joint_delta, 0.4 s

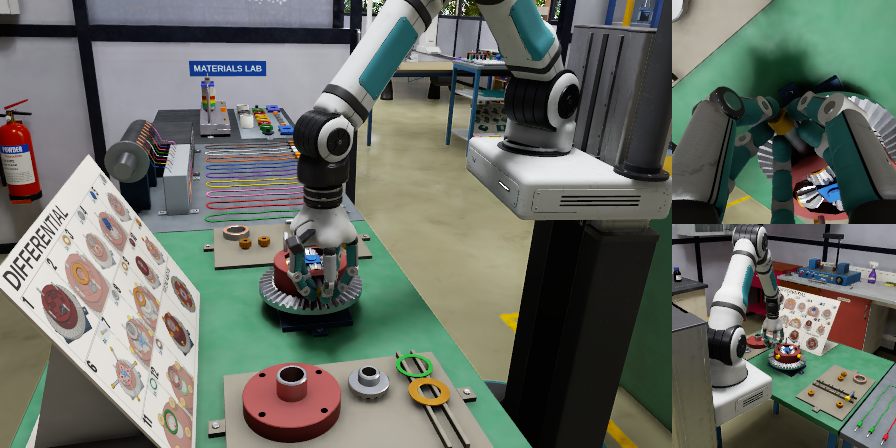R joints -33 37 101 1 42 113, 516 298 84, -1 1 -100, 16 -99 -1, 25, tips 0 -21 146, 17 -5 147, 14 16 146, -13 15 146, -16 -5 147. Torso joints 693. Base. Camera 565 1079 513, -8 -92 -37, -100 8 2

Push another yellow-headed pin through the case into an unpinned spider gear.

R439536430331626681502t500500500i501499500m500501500r500501500l499499500 B500500500
